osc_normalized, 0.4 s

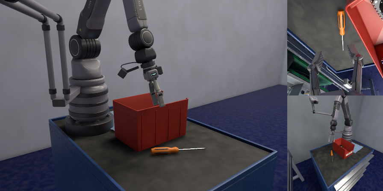R 283 -233 185, 27 -12 -96, -30 93 -20, 48. Camera 256 -968 404, -2 97 -26, 100 2 -1

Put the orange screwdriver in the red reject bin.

[-0.018, -0.088, -0.469, 0.330, -0.014, -0.150, -0.04]
